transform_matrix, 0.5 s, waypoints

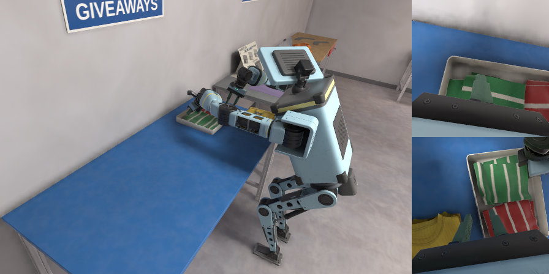R 532 -88 948, 21 28 -94, 98 1 22, 39. L 769 33 852, 59 -3 -81, -6 -100 0, 0. Base. Camera -57 1329 1694, 39 -74 -56, -86 -51 8
right matrix: -0.070 0.976 0.205 0.532 0.961 0.010 0.277 -0.088 0.268 0.217 -0.939 0.948; gripper: 0.039
left matrix: 0.808 -0.060 0.586 0.769 -0.049 -0.998 -0.035 0.033 0.587 0.000 -0.810 0.852; gripper: 0.000
base: 0.000 0.000 0.000

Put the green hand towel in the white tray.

right matrix: -0.070 0.976 0.204 0.532 0.960 0.011 0.278 -0.087 0.269 0.216 -0.939 0.948
left matrix: 0.808 -0.059 0.587 0.788 -0.048 -0.998 -0.034 0.034 0.588 -0.001 -0.809 0.828
